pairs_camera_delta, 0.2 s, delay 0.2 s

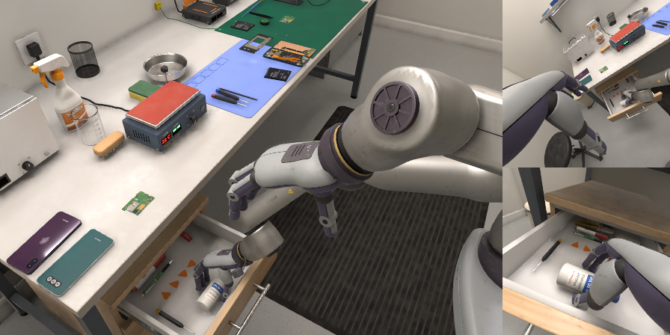R -109 343 1106, -16 90 40, -86 -33 40, 61, tips 17 12 137, 26 90 138, 5 89 138, -15 90 134. L 50 62 551, 0 72 70, 90 30 -32, 106, tips 17 12 136, 28 -115 137, 6 -116 138, -18 -116 134. Camera 1537, 0 -72 -70

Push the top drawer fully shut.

R: position x=+0 y=-31 z=-31 grip=-1 thumb thumb_x=+0 thumb_y=+1 thumb_z=+0 index index_x=+0 index_y=+0 index_z=+0 middle middle_x=+0 middle_y=+0 middle_z=+0 ring ring_x=+0 ring_y=+0 ring_z=+0
